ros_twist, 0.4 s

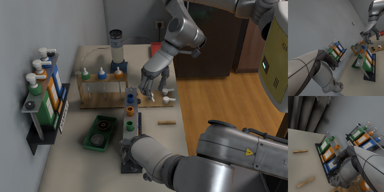R 533 7 961, 6 -3 -100, 81 59 3, 40, tips 14 22 134, 26 78 135, 7 79 135, -11 43 71. L 589 395 1064, 30 -30 -91, -64 64 -42, 50, tips 13 -17 134, 25 -86 136, 7 -82 136, -11 -43 72. Base. Camera 575 807 1638, 0 -75 -66, -100 2 -2

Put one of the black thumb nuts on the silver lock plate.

right_twist: {linear: {x: -0.002, y: -0.116, z: -0.100}, angular: {x: -0.07, y: -0.07, z: 0.74}}
right_gripper: {position: 0.031}
right_thumb: {thumb_x: 0.001, thumb_y: 0.014, thumb_z: -0.002}
right_index: {index_x: -0.001, index_y: -0.014, index_z: -0.001}
right_middle: {middle_x: 0.000, middle_y: -0.011, middle_z: -0.001}
right_ring: {ring_x: 0.000, ring_y: 0.000, ring_z: -0.003}
left_twist: {linear: {x: 0.000, y: 0.000, z: 0.000}, angular: {x: 0.00, y: 0.00, z: 0.00}}
left_gripper: {position: 0.033}
left_thumb: {thumb_x: 0.003, thumb_y: -0.010, thumb_z: -0.001}
left_index: {index_x: 0.000, index_y: 0.017, index_z: 0.000}
left_middle: {middle_x: 0.000, middle_y: 0.010, middle_z: 0.000}
left_ring: {ring_x: 0.000, ring_y: 0.000, ring_z: 0.000}
cmd_vel: {linear: {x: 0.000, y: 0.000}, angular: {z: 0.000}}
